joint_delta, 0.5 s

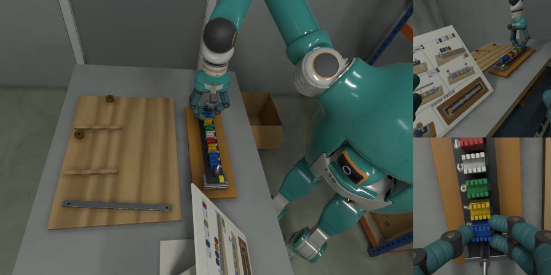R joints 88 135 -65 138 -65 72 -112, 289 -399 914, 0 5 -100, 74 -67 -4, 15, tips 0 -17 145, 12 14 145, -12 15 145. L joints 47 50 22 123 -63 77 -132, 419 160 1069, 15 -97 -20, -96 -9 -28, 126, tips 0 75 145, 12 -74 147, -12 -74 147. Torso joints 379. Base. Camera 709 -100 1439, -52 -35 -78, -69 70 15

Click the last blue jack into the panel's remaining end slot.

R493492490496494491498485t500512495i500491497m500493498 L502501498499499499501500 B500500500
